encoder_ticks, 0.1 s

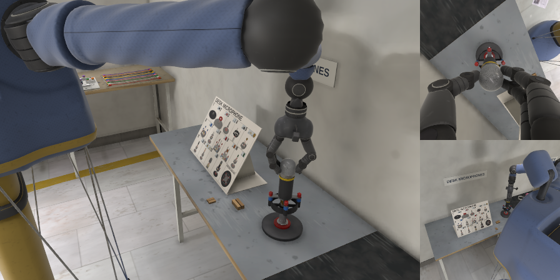R joints 105 68 -119 110 -75 2 -3, 641 -504 248, -2 2 -100, -69 72 3, 39, tips 0 -31 176, 15 30 177, -15 30 178. Torso joints 872. Base. Camera -54 -1106 797, 50 74 -45, 82 -57 -3
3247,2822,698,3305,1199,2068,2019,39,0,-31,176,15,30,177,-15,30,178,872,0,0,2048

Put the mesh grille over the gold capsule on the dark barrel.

3229,2831,721,3307,1196,2059,2295,24,0,-21,173,15,23,176,-15,22,176,872,0,0,2048
